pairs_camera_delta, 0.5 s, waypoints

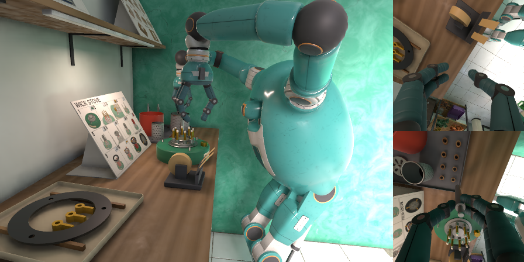R -72 -129 1276, -1 96 26, 99 -2 13, 7, tips 0 -12 145, 12 11 146, -12 12 147. L -4 -43 705, -5 97 24, 94 -4 34, 35, tips 0 27 145, 12 -25 146, -12 -25 147. Base. Camera 386, 4 -97 -24

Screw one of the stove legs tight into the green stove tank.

R: position x=+50 y=+5 z=-83 rotation rx=+0.5 ry=-21.7 rz=-6.2 grip=-7 thumb thumb_x=+0 thumb_y=+15 thumb_z=-7 index index_x=+0 index_y=-11 index_z=-4 middle middle_x=+0 middle_y=-14 middle_z=-6 | L: position x=+0 y=+0 z=+0 grip=+1 thumb thumb_x=+0 thumb_y=+0 thumb_z=+0 index index_x=+0 index_y=+1 index_z=+0 middle middle_x=+0 middle_y=+0 middle_z=+0 | base forward=+0 left=+0 turn_left=+0.0
